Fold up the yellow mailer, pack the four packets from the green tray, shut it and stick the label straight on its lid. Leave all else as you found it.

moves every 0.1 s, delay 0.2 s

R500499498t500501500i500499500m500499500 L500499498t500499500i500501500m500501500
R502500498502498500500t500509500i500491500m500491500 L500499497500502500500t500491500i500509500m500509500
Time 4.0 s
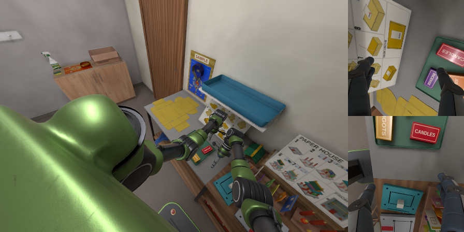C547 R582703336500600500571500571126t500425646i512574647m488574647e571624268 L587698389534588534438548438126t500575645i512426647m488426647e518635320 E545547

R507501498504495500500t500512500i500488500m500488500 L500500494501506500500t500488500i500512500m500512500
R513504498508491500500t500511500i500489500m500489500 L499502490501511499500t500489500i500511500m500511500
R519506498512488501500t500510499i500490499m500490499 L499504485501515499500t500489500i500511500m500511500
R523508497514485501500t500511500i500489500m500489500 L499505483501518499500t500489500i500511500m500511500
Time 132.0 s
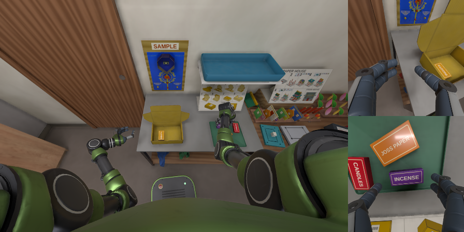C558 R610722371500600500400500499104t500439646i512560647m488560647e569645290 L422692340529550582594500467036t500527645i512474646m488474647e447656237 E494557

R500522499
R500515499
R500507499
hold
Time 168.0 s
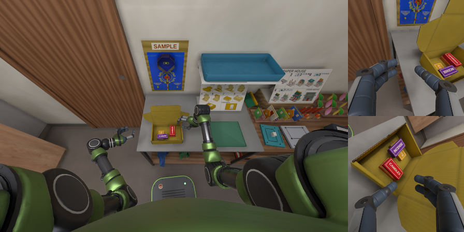C558 R517693355430566525450429549036t500473645i512525646m488526646e556655264 L422692340529550582594500466036t500527645i512474646m488474647e447656237 E494557

R507500501493518512500
R508500502493518511500
R508500502492518511500
R508500501492518511500
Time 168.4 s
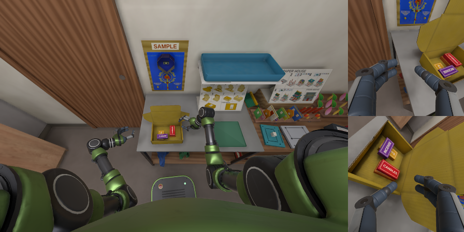C558 R519693356427559536474428565036t500473645i512525646m488526646e557655261 L422692340529550582594500466036t500527645i512474646m488474647e447656237 E494557

R509500501492517511500
R509500500491517511500
R509500500491517511500
R510500499490517512500
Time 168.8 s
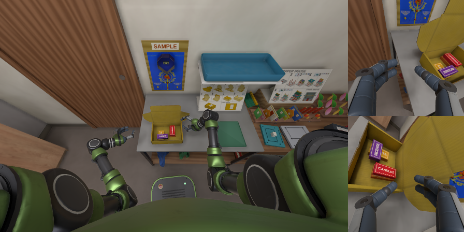C558 R522693357429553547502435576036t500473645i512525646m488526646e558655258 L422692340529550582594500466036t500527645i512474646m488474647e447656237 E494557

R510501499490516512500
R511501500490516512500
R510501499490516512500
R511501498490515512500
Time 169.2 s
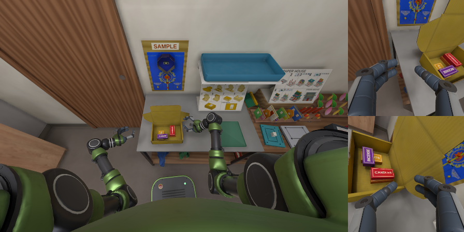C558 R526693358433549555527447581036t500473645i512525646m488526646e558656255 L422692340529550582594500466036t500527645i512474646m488474647e447656237 E494557

R511501498490515512500 L501499500
R511500498490515512500 L508500505501504500500
R511500497489515512500 L518501512501509500500
R511500496488514513500 L530502521502515499500
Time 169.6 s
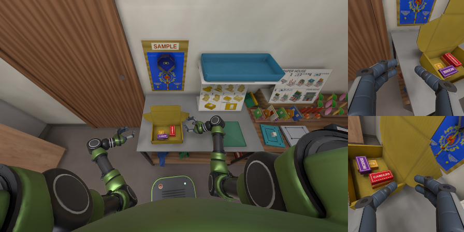C558 R529694358436547561547461579036t500473645i512525646m488526646e558656252 L422692340529550582594500466036t500527645i512474646m488474647e447656237 E494557

R511500497488514513500 L537503528502518499500
R511499497489514513500 L536502527502517499500
R510499497489513513500 L529501521501514499500
R509499496491511511500 L517500511501509500500
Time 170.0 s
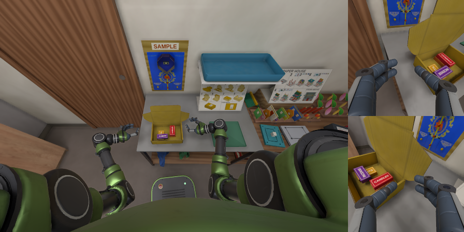C558 R534694357441547565568485572036t500473645i512525646m488526646e558656250 L435693350546548575585500448036t500527645i512474646m488474647e442655246 E494557

R507499496493508508500
R504499497496505505500
hold
hold
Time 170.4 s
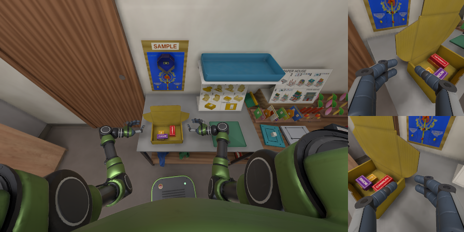C558 R536694356443547567576500565036t500473645i512525646m488526646e557656248 L439694352552547571581500441036t500527645i512474646m488474647e440655249 E494557

hold
hold
hold
L500500499
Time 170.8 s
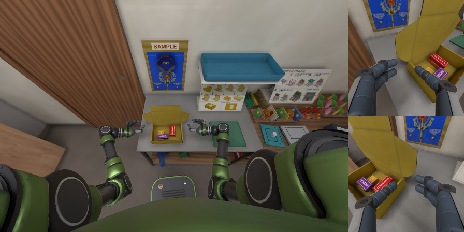C558 R536694356443547567577501564036t500473645i512525646m488526646e557656248 L439694353552547571581500441036t500527645i512474646m488474647e440655250 E494557

hold
hold
R500500499
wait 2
R500500508502498501500 L500499507501501499500
R499500517503497502500 L500499517503502497500
R498500531505495504500 L501500530505505496500
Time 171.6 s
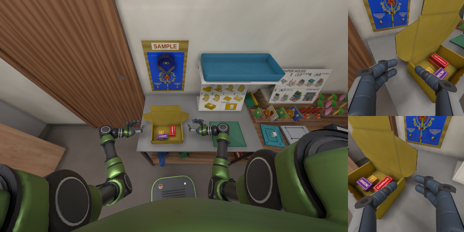C558 R536694357443547567576500565036t500473645i512525646m488526646e557656249 L439694353552547571581500441036t500527645i512474646m488474647e439654250 E494557

R496500538505493505500t500503500i500498500m500497500 L504501537506506495500t500497500i500503500m500503500
R490500534505492504500m500498500 L510500533505507496500t500497499i500502499m500503499
R484500523503493503500m500497500 L516500523503507497500t500497500i500503500m500503500
R482499510502494501500t500503500i500498500m500497500 L518499511502506499500t500497499m500503499
